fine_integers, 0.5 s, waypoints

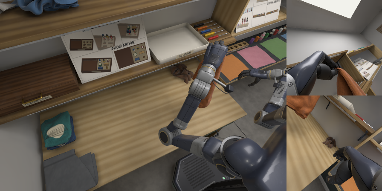R 419 -398 202, 22 13 -97, 84 47 26, 69, tips 15 5 124, 21 89 125, 4 89 125, -12 90 122, -27 89 109. L 463 -16 600, 53 -78 -34, -19 28 -94, 0, tips 15 -40 125, 23 -52 126, 3 -48 125, -12 -47 122, -28 -48 109. Base. Camera 118 536 1063, 50 -23 -84, -44 -90 -1
41936,-39812,20165,15168,25809,3470,6940,1476,477,12415,2108,8903,12522,386,8931,12514,-1222,8964,12155,-2681,8884,10882,46317,-1588,59985,-6828,22276,-15585,0,1472,-3982,12480,2252,-5210,12625,341,-4824,12468,-1232,-4682,12160,-2790,-4846,10908,0,0,0

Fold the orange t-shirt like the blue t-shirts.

41931,-39826,20159,15169,25810,3475,6971,1478,457,12412,2105,8920,12521,389,8947,12516,-1219,8980,12155,-2670,8883,10883,46309,-1588,60001,-6826,22275,-15590,0,2042,-7827,10256,1794,-2730,11390,457,-3849,11900,-1232,-4676,12160,-2781,-4842,10908,4,11,0
